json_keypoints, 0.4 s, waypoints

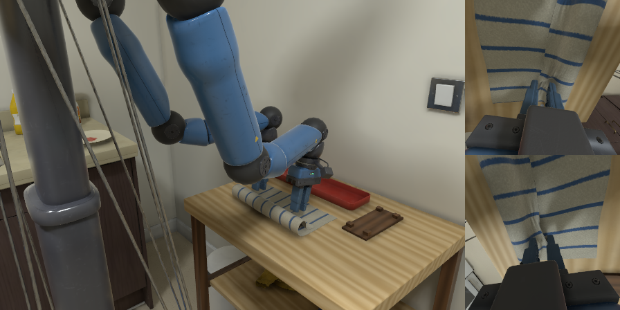R 476 -79 45, -20 0 -98, 98 0 -20, 18. L 475 98 46, -20 0 -98, -98 0 20, 18. Base. Camera -226 -747 559, 54 77 -35, 81 -59 -2
{"right": {"points": [500.0, -79.7, 162.1, 456.8, -79.4, 48.5, 494.3, -79.3, 40.7]}, "left": {"points": [499.5, 97.5, 163.6, 456.3, 97.6, 50.0, 493.7, 97.6, 42.3]}, "base": [0.0, 0.0, 0.000]}

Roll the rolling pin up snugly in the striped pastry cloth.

{"right": {"points": [478.0, -78.7, 193.5, 432.0, -78.7, 77.4, 501.0, -78.7, 70.8]}, "left": {"points": [475.9, 97.3, 194.9, 429.9, 97.3, 78.8, 498.8, 97.3, 72.2]}, "base": [0.1, -0.1, 0.000]}
